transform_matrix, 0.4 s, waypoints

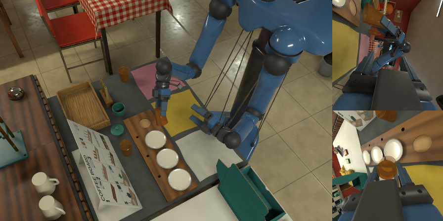R 543 37 958, 34 54 -77, 0 -82 -58, 52. L 423 139 1006, 34 -94 0, 0 0 100, 75. Base. Camera 949 785 2130, -30 -51 -81, -88 47 3
right matrix: 0.939 0.002 0.343 0.543 -0.196 -0.818 0.541 0.037 0.281 -0.576 -0.768 0.958; gripper: 0.052
left matrix: 0.940 -0.003 0.342 0.423 0.342 0.000 -0.940 0.139 0.003 1.000 0.001 1.006; gripper: 0.075
base: 0.000 0.000 0.000

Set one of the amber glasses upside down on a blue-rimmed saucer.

right matrix: 0.937 -0.004 0.348 0.583 -0.047 -0.992 0.115 0.076 0.345 -0.124 -0.930 0.936; gripper: 0.047
left matrix: 0.940 -0.003 0.341 0.403 0.341 0.000 -0.940 0.170 0.002 1.000 0.001 1.009
